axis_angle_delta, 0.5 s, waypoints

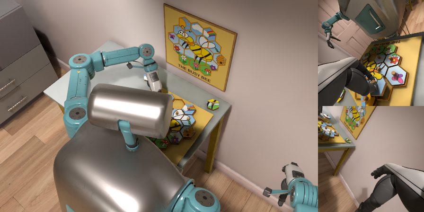R 379 -403 192, 0 0 -100, 97 26 0, 96, tips 15 -12 123, 21 106 124, 4 106 125. L 497 234 69, 0 0 -100, 46 89 0, 1, tips 15 -36 124, 16 -58 125, 7 -45 63. Base. Camera -107 -329 1104, 44 40 -80, 61 -79 -5

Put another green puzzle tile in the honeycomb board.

right position: 0.0 0.0 0.0; rotation: -0.75 0.49 0.44 0.4
left position: 0.1 0.2 -2.4; rotation: 0.62 0.37 0.69 0.3; gripper: 0.0; thumb: 0.1 -1.0 -0.3; index: 0.2 0.9 -0.3; middle: 0.0 0.0 0.0
base: 0.0 0.0 0.0
